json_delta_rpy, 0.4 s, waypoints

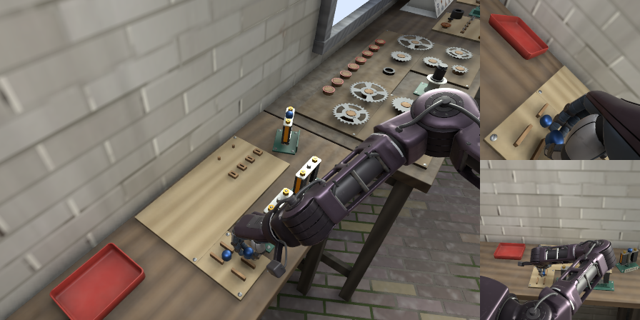R 510 10 933, 0 0 -100, 97 24 0, 14, tips 13 26 105, 20 52 105, 5 53 105, -8 34 49, -18 34 44. Base. Camera 263 254 1536, 53 -47 -70, -66 -75 1

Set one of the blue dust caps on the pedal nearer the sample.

{"arm": {"position": {"x": 20.5, "y": -80.3, "z": 59.4}, "rotation": {"roll": 0.1, "pitch": -0.1, "yaw": -0.8}, "grip": 0.00, "thumb": {"thumb_x": 1.0, "thumb_y": 13.2, "thumb_z": -3.8}, "index": {"index_x": -1.0, "index_y": -7.0, "index_z": -2.0}, "middle": {"middle_x": -0.2, "middle_y": -6.8, "middle_z": -2.7}, "ring": {"ring_x": -0.6, "ring_y": 0.5, "ring_z": -0.8}, "little": {"little_x": 0.0, "little_y": 0.9, "little_z": -0.7}}}
